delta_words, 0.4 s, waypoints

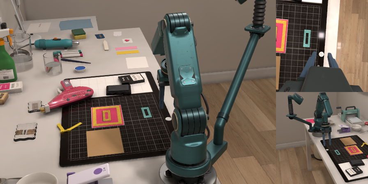R 82 618 1128, -4 96 27, 99 0 13, 36. Camera 1442, -1 45 89, 100 3 0

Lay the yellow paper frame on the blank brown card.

R left 1 down 46 near 3 cw 1
